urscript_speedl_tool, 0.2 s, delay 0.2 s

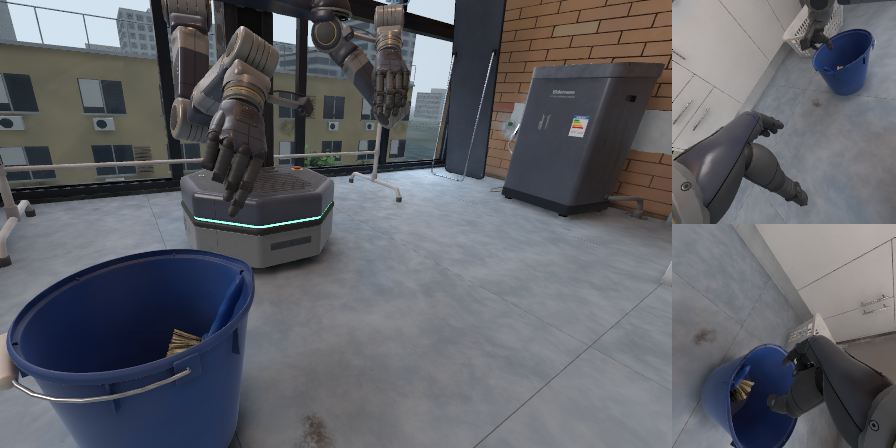R -143 149 450, -31 94 -14, 40 0 -92, 33, tips 15 13 125, 15 80 126, 6 44 74, -10 40 66, -22 39 60. L 106 23 814, 0 100 0, 0 0 100, 96, tips 15 12 123, 21 -106 124, 4 -106 125, -13 -107 122, -28 -104 102. Camera 529, 2 37 93, 100 -6 0

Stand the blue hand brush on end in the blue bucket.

speedl(in_tool([-0.003, -0.002, -0.001, 0.00, 0.00, 0.00]), a=5) # right
rq_move(165) # right
set_thumb([0.000, 0.000, 0.000]) # right
set_index([0.000, 0.000, 0.000]) # right
set_middle([0.000, 0.000, 0.000]) # right
set_ring([0.000, 0.000, 0.000]) # right
set_little([0.000, 0.000, 0.000]) # right
speedl(in_tool([0.000, 0.000, 0.000, 0.00, 0.00, 0.00]), a=5) # left
rq_move(0) # left
set_thumb([0.000, 0.000, 0.000]) # left
set_index([0.000, 0.000, 0.000]) # left
set_middle([0.000, 0.000, 0.000]) # left
set_ring([0.000, 0.000, 0.000]) # left
set_little([0.000, 0.000, 0.000]) # left
